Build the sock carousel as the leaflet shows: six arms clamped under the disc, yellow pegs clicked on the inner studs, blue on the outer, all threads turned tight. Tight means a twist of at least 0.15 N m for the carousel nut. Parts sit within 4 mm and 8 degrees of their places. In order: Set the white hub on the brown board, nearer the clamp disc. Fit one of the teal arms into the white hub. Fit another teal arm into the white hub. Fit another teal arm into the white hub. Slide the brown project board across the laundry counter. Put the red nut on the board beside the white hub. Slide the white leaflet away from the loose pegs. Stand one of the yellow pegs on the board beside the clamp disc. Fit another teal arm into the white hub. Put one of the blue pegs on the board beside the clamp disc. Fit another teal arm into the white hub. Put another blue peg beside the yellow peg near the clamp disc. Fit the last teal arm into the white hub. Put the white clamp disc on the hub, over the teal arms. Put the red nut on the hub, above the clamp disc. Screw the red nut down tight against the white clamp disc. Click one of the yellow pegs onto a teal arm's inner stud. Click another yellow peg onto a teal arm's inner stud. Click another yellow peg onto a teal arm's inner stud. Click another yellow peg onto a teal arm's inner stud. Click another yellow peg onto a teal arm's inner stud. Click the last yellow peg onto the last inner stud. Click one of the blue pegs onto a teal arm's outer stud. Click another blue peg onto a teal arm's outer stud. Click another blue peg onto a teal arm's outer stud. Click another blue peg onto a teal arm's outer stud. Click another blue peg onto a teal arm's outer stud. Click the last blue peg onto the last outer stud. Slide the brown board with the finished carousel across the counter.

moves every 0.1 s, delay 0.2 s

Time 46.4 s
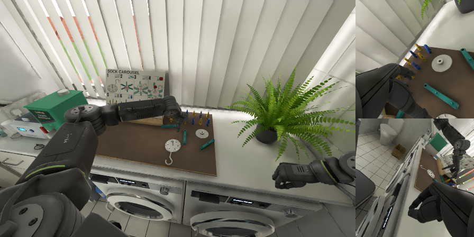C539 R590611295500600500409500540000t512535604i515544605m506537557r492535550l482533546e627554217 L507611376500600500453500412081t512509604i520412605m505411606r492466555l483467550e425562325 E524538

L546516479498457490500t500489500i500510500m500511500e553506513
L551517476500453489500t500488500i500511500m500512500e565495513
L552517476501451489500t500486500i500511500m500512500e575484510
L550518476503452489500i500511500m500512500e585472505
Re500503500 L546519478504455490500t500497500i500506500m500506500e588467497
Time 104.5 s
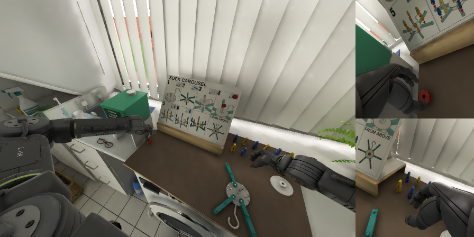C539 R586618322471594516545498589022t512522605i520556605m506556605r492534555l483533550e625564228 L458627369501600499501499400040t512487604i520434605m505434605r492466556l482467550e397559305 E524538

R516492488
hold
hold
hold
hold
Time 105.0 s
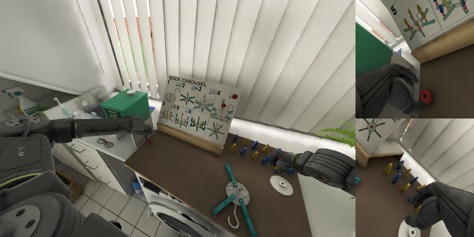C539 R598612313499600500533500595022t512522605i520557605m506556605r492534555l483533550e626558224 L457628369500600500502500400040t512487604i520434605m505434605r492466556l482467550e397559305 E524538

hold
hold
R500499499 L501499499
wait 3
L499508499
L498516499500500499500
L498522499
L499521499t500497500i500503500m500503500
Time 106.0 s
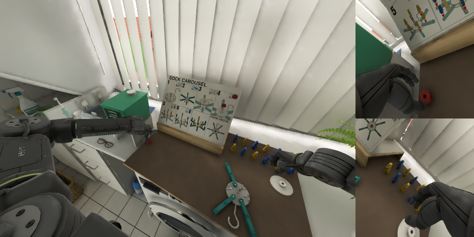C539 R598612313500600500533500595022t512522605i520557605m506556605r492534555l483533550e626558224 L457628369500600500502500400040t512487604i520434605m505434605r492466556l482467550e398559306 E524538

L499516498t500494500i500505500m500505500
L500510498i500505500
L500505498t500495500i500506500m500505500
L500502499t500496500i500506500m500505500
Lt500496500i500506500m500505500
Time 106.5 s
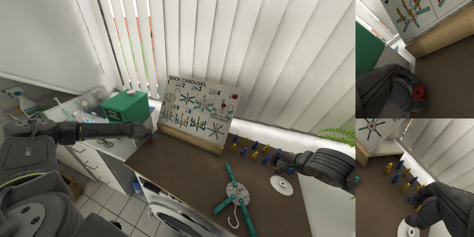C539 R598612313500600500533500595022t512522605i520557605m506556605r492534555l483533550e626558224 L457636369500600500502500400031t513482605i520439605m505439605r492466556l482467550e399562307 E524538

Lt500496500i500506500m500505500
Lt500499500i499501500m501500500
Lt501494498i499503499m500502499r500500499
Lt501488497i499505498m500504498r500500497l500500498
Lt501484495i499508497m500507497
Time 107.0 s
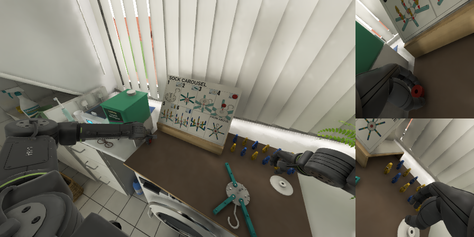C539 R598612313500600500533500595022t512522605i520557605m506556605r492534555l483533550e626558224 L457636369500600500502500400022t512479605i521445606m505444606r492466556l482467550e399562307 E524538

hold
Li499508498m500507498r500500498l501500498
L500494499t502486496r499500498
L500486499r499500498l501500498
L500477499m499508497r500500498l500500498
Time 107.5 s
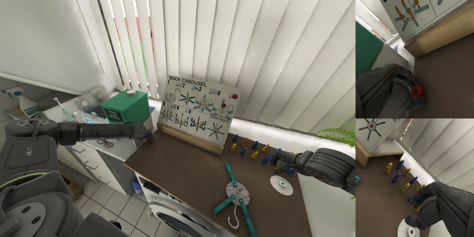C539 R598612313500600500533500595022t512522605i520557605m506556605r492534555l483533550e626558224 L457637369500600500502500400020t512477604i520445605m506444605r492466552l482467548e399562307 E524538

L500471498
L500467498r500499498l500500498
L501465498
L506469493500502500500
L516475485500504500500r500499498l500499499
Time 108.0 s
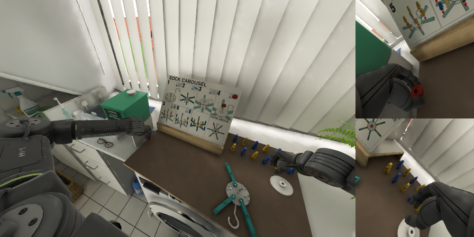C539 R598612313500600500533500595022t512522605i520557605m506556605r492534555l483533550e626558224 L457628369501600500502500400020t513477604i521446605m505444605r492466549l482467545e397560305 E524538

L528485473500508500500
L542494461500511500500e508498510
L552501451500514500500e515499516
L557505446500516500500
L559506443499516500500
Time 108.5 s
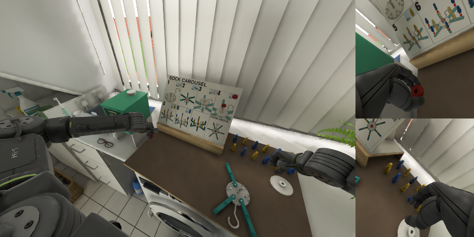C539 R598612313500600500533500595022t512522605i520557605m506556605r492534555l483533550e626558224 L465619362500600500495500400020t513477604i521446605m505444605r492465547l482466543e397558305 E524538

L560508442499517500500
L560508442499517500500e542509532
L561508442499517500500e550509534
L561508442499517499500e561502535
L561507442500517499500e573488536
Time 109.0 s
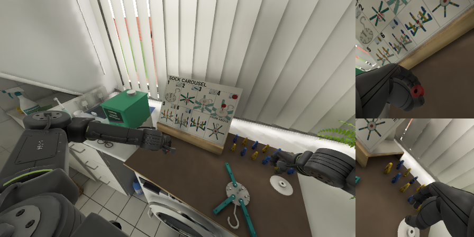C539 R598612313500600500533500595022t512522605i520557605m506556605r492534555l483533550e626558224 L489622340500600500472500404020t513477604i521446605m505444605r492464547l482466543e408560315 E524538

L560507442500517499500e586477533
L559507442500517500500e598469525
L559508443500516500500e605463515
L558508443500516500500e608467501
L555509446500516500500e596477492
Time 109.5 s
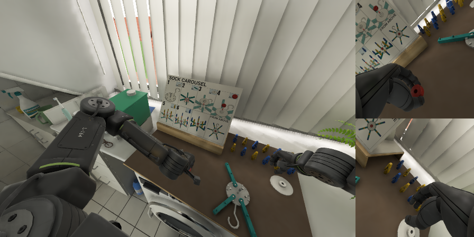C539 R598612313500600500533500595022t512522605i520557605m506556605r492534555l483533550e626558224 L514625316501600500450500413020t513477604i521446605m505444605r492464547l482466543e439556329 E524538

L549512451500514500500e579495487
L538515461499511500500e557507487
L525518473499508500500
L513517485
hold
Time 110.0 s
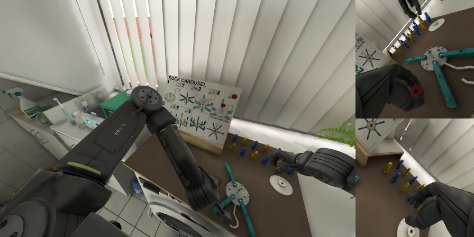C538 R598612313500600500533500595022t512522605i520557605m506556605r492534555l483533550e625558224 L536630296500600501434500425020t513477604i521446605m505444605r492464547l482466543e475549327 E524538

hold
R499499499
hold
hold
hold
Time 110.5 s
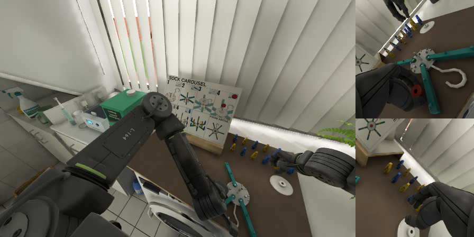C539 R598612313500600500533500595022t512522605i520557605m506556605r492534555l483533550e626558224 L539634293500600500431500428020t513477604i521446605m505444605r492464547l482466543e481552326 E524538

hold
L498500500
hold
L498500500
L498499500
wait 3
L498500499500500499500
L498501498499500499500
L498503498499500498500
L499504499
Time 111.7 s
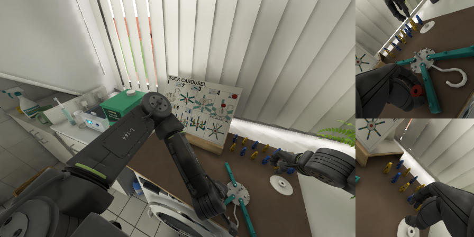C538 R598612313500600500533500595022t512522605i520557605m506556605r492534555l483533550e626558224 L539634293500600500431500428020t513477604i521446605m505444605r492464547l482466543e480553326 E524538

L499505499
L499506499
L499505499
hold
Lt500486497r500499500l500499500
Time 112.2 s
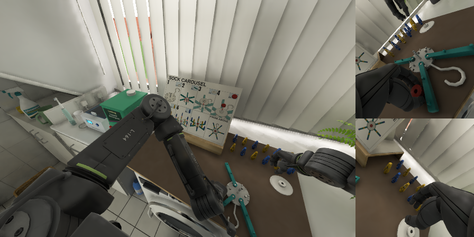C539 R598612313500600500533500595022t512522605i520557605m506556605r492534555l483533550e626558224 L539636292502600499431500428020t513477604i521446605m505444605r492464547l482466543e480555326 E524538

hold
hold
L499500500
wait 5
R499475500 Lt501491498i499504499m500504499
R499455500 Lt500498500i500501500m500501500
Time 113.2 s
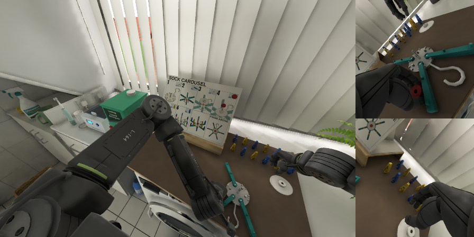C538 R598612313500600500533500595022t512522605i520557605m506556605r492534555l483533550e626558224 L539637293502600499431500428020t512478605i521446605m505445605r492464547l482465543e480555326 E524538

R498456499 L498500499t500501500i500499500m500499500
R498473499 Lt500501500i500498500m500498500
Lt500502500i500498500m500498500
L499498500t500503500i500498500m500498500
L498490501500501500500t500508500i500492500m500493500r500501502l500500501
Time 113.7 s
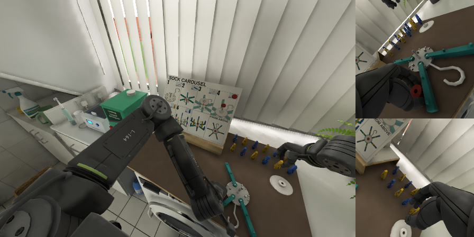C538 R598600313500600500533500595022t512522605i520557605m506556605r492534555l483533550e626554223 L539637292502600499431500428023t513479605i521444606m505443605r492464547l482465543e480555326 E524538

L495480503t500510500i500491500m500492500r500502503l501502503
L487472511500503500500t500506500m500495500r500503504l500502504
L476470521500506500500t500502500i499498500m500498500r500503503l500501502e458468508
R498499499 L464473533500509500500r500501503l500500501e438463508
L453476542500512501500t500499500l500500501e416471505
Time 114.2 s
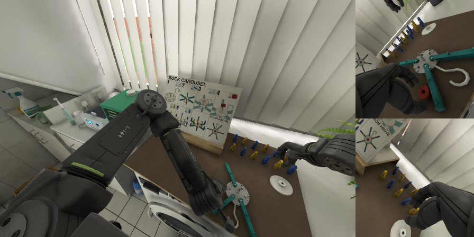C538 R598599313499600500533500595022t512522605i520557605m506556605r492534555l483533550e626554223 L537630295501600499429500429041t512488605i521434606m505435605r492466551l482467546e476551327 E524538

L447479549500513501500e395488499
L444480551500514501500r500500502l500500501e382504489
L442481552501514500500r500499502l501500503e384515475
L442481553501514500500e393518464
L443481553501514500500e409516458
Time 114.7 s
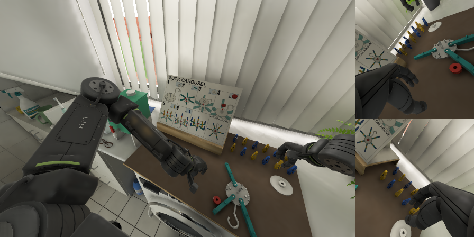C539 R598599313499600500533500595022t512522605i520557605m506556605r492534555l483533550e626554223 L518621313500600498418499442040t512487605i520435606m505435605r492467554l482467548e442542328 E524538

L444481552501515500500e427513457
L448482549502514500500e446510462
L455484543502512500500e463509470
L469489529501508500500
hold
